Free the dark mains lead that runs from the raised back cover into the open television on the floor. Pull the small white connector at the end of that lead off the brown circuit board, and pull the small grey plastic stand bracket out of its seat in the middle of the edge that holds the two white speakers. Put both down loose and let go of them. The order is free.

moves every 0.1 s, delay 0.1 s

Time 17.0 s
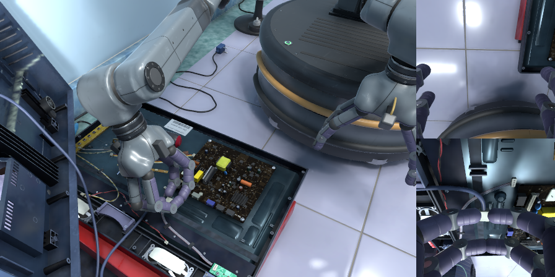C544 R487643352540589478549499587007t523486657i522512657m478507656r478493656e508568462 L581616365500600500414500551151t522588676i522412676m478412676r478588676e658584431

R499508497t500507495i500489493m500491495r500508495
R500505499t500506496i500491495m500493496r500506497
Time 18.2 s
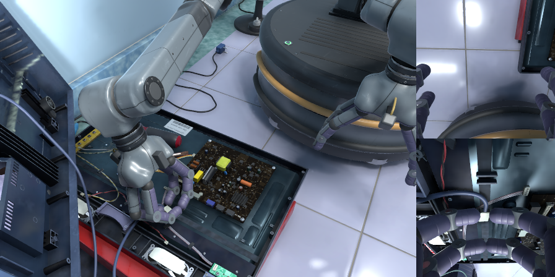C544 R486647351540589478549500587013t523483656i522515657m478510656r478490656e509568460 L581616365500600500414500551151t522588676i522412676m478412676r478588676e658584431

Rt500495500i500511499m500512500
Ri500510499
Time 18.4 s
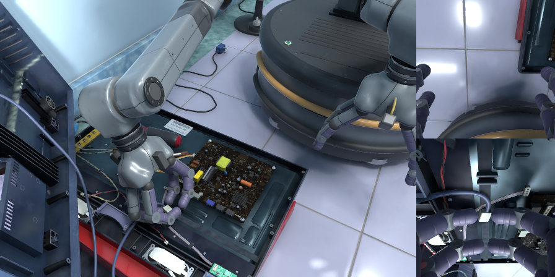C544 R486646351540589478549500587022t523479656i522520656m478516656r478484656e509568460 L581616365500600500414500551151t522588676i522412676m478412676r478588676e658584431

hold
Rm500501500
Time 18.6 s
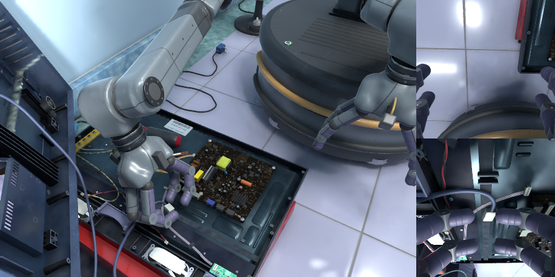C544 R486646351540589478549500587026t523477656i522523655m478522656r478478656e509568460 L581616365500600500414500551151t522588676i522412676m478412676r478588676e658584431

hold
R501495501501502501500
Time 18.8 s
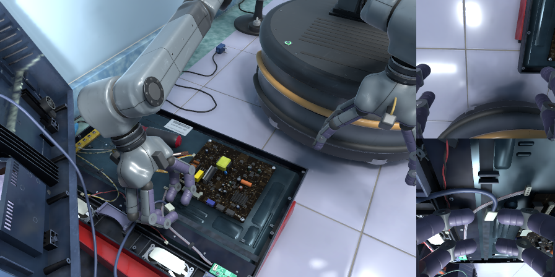C544 R486646351540589478549500587027t523477656i522524654m478522656r478478656e509568460 L581616365500600500414500551151t522588676i522412676m478412676r478588676e658584431

R501486501501504502500i500504502
R500479499501510503500i500499502
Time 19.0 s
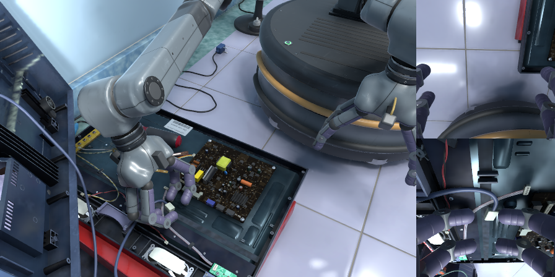C544 R486645351538590478551499586030t523478656i522527655m478522656r478478656e509568462 L581616365500600500414500551151t522588676i522412676m478412676r478588676e658584431

R500478496503518504500i500496501
R500483495504523504500i500495500e512509510
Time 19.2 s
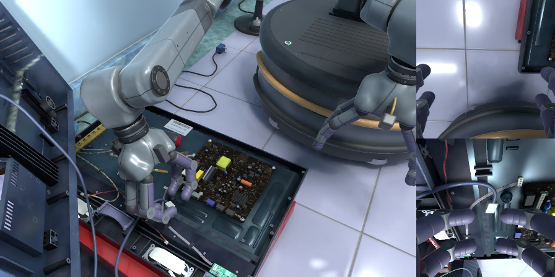C544 R486640351533591475560500580030t523477656i522527657m478522656r478478656e509569465 L581616365500600500414500551151t522588676i522412676m478412676r478588676e658584431

R499488495503526503500
R498493495503528502500
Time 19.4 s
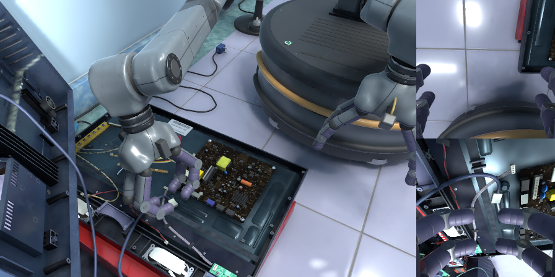C544 R486636349526593473574499568027t523478656i522524656m478522656r478478656e513572467 L581616365500600500414500551151t522588676i522412676m478412676r478588676e658584431

R497495496504528502500
R497495496504528502500
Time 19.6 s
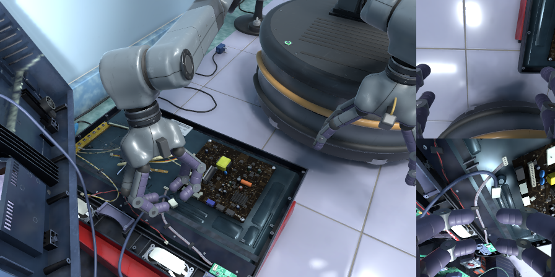C544 R485635348518594470587499550026t523478656i522523656m478522656r478478656e515573468 L581616365500600500414500551151t522588676i522412676m478412676r478588676e658584431

R497496497504528502500
R496497497504528501500e517506493
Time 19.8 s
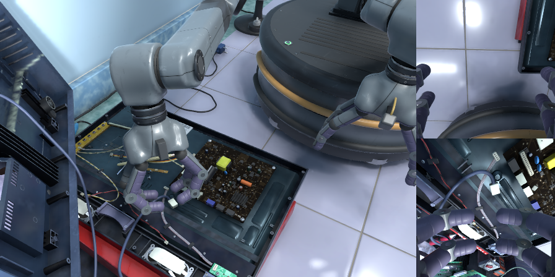C544 R484634348510595470595499530026t523478656i522523656m478522656r478478656e518575467 L581616365500600500414500551151t522588676i522412676m478412676r478588676e658584431

R496498497503528501500e518506491
R495498498502528500500e516505492
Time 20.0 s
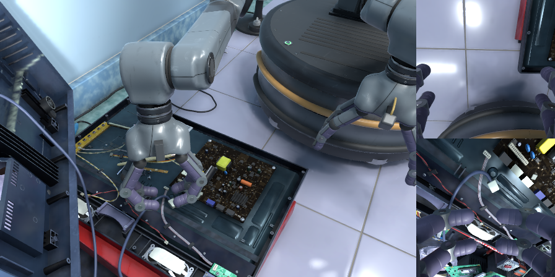C544 R482633347503596471600499508026t523478656i522523656m478522656r478478656e522576465 L581616365500600500414500551151t522588676i522412676m478412676r478588676e658584431

R494498499501528500500e515504492
R494499500500528500500
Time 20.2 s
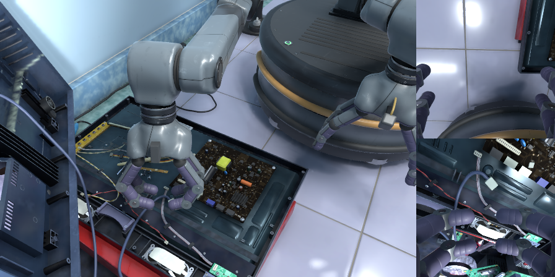C544 R481633347497596472599499487026t523478656i522523656m478522656r478478656e526577463 L581616365500600500414500551151t522588676i522412676m478412676r478588676e658584431

R494499500499528500500
R493499499498528501500
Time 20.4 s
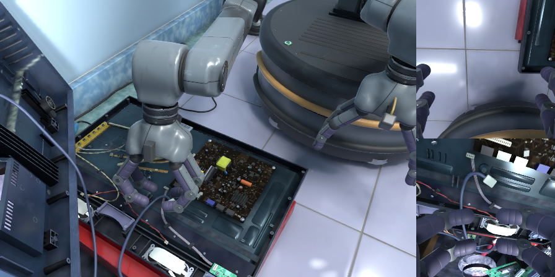C544 R480633347493596473596499471026t523478656i522523656m478522656r478478656e528577463 L581616365500600500414500551151t522588676i522412676m478412676r478588676e658584431

R492499500498528502500
R492500501497528502500
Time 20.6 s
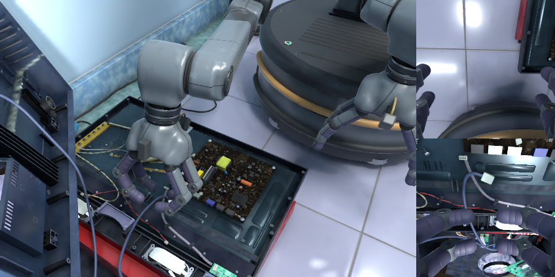C544 R478632346487596474587498451026t523478656i522523656m478522656r478478656e531578461 L581616365500600500414500551151t522588676i522412676m478412676r478588676e658584431

R492500500495528503500
R492501500495528505500
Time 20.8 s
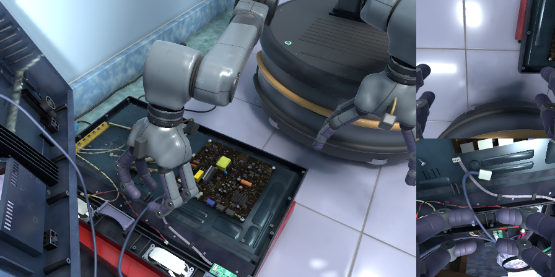C544 R475632347478594475570498429026t523478656i522523656m478522656r478478656e536579460 L581616365500600500414500551151t522588676i522412676m478412676r478588676e658584431

R492501501496527506500
R493502501496527506500
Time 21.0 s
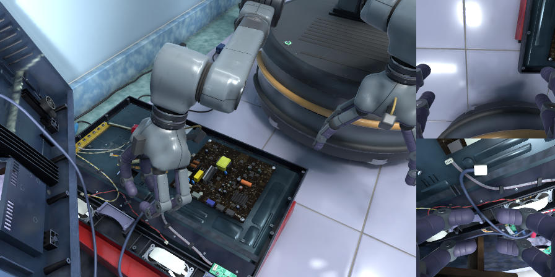C544 R473633347470593478554497416026t523478656i522523656m478522656r478478656e539579458 L581616365500600500414500551151t522588676i522412676m478412676r478588676e658584431

R492502501496527507500
R492502501497527508500
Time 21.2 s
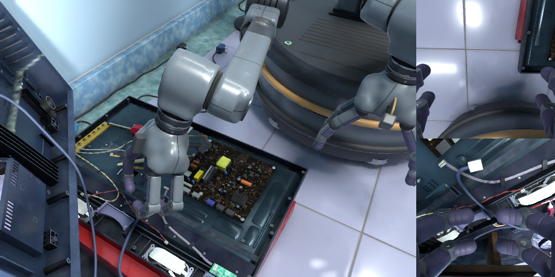C544 R471633347461591482535496406026t523478656i522523656m478522656r478478656e542579456 L581616365500600500414500551151t522588676i522412676m478412676r478588676e658584431

R492503501498527509500
R490504500499526509500
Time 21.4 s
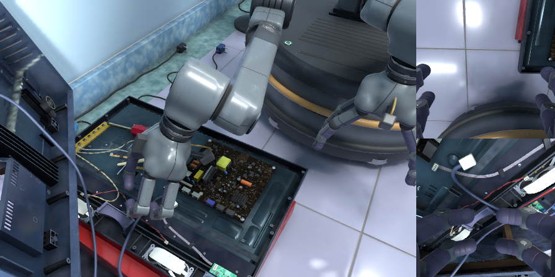C544 R469633348453588489515496401026t523478656i522523656m478522656r478478656e543577451 L581616365500600500414500551151t522588676i522412676m478412676r478588676e658584431

R489505500499523508500
R486506499500518507500
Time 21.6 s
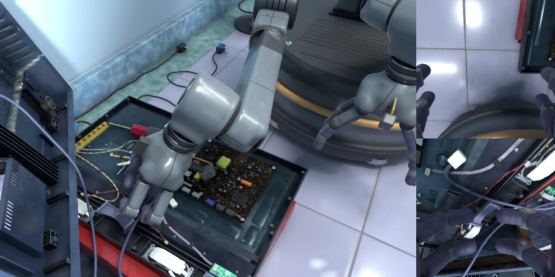C544 R466634348446584499496496400026t523478656i522523656m478522656r478478656e543575446 L581616365500600500414500551151t522588676i522412676m478412676r478588676e658584431

R483509498502514506500
R484509498502510505500
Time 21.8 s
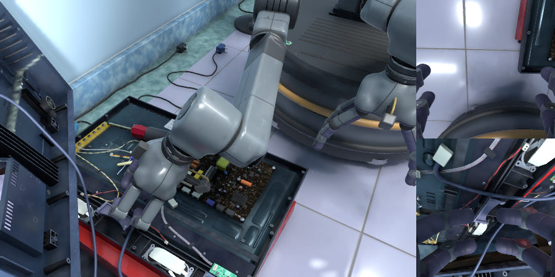C544 R463636348442581506483496402026t523478656i522523656m478522656r478478656e541572440 L581616365500600500414500551151t522588676i522412676m478412676r478588676e658584431

R488507499501506503500
R493504499501503502500
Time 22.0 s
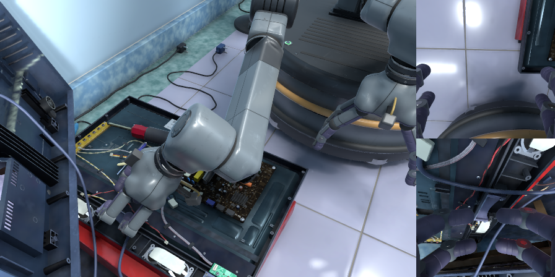C544 R459638348440579512476497403026t523478656i522523656m478522656r478478656e539569437 L581616365500600500414500551151t522588676i522412676m478412676r478588676e658584431

hold
R500500500
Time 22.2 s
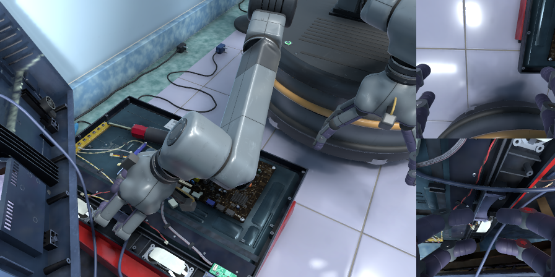C544 R458638348439578514475497403026t523478656i522523656m478522656r478478656e538569436 L581616365500600500414500551151t522588676i522412676m478412676r478588676e658584431

hold
Rt500498500i500502500m500502500r500498500
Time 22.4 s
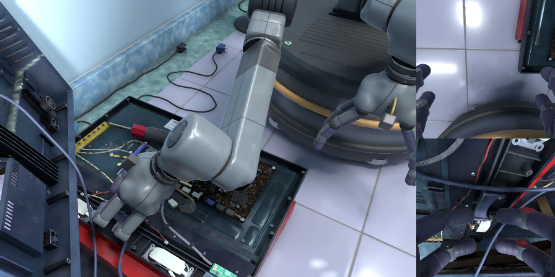C544 R458638348439578513475497403026t523478656i522523656m478522656r478478656e538569436 L581616365500600500414500551151t522588676i522412676m478412676r478588676e658584431

R498502500
R495505500500500499500m500502500
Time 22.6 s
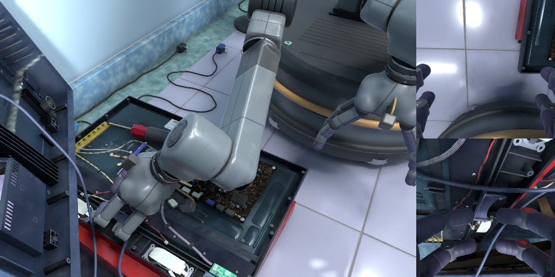C544 R458639348439578513475497403026t523477656i522523656m478522656r478477656e538569436 L581616365500600500414500551151t522588676i522412676m478412676r478588676e658584431

R493508500
R492508500
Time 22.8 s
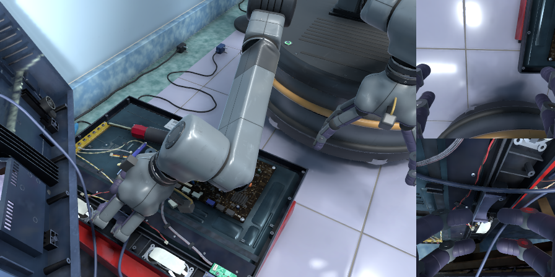C544 R457640348440579513475497403029t523476656i522524656m478524656r478476656e537568435 L581616365500600500414500551151t522588676i522412676m478412676r478588676e658584431

R494509501500501500500
R496508500
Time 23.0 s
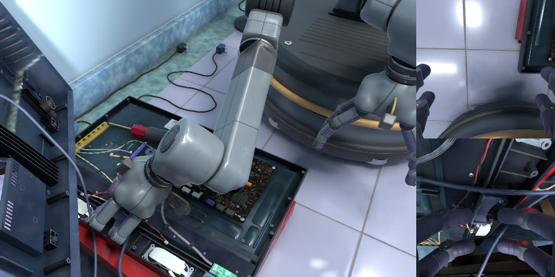C544 R455642348440579514475497403030t523476656i522524656m478524656r478476656e536567434 L581616365500600500414500551151t522588676i522412676m478412676r478588676e658584431

R499507500
R500505500
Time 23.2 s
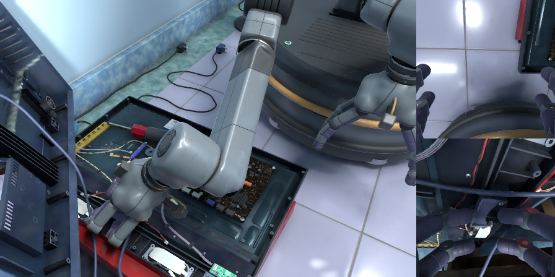C544 R454644348440579514474497404030t523476656i522524656m478524656r478476656e536566433 L581616365500600500414500551151t522588676i522412676m478412676r478588676e658584431

R500503500
hold
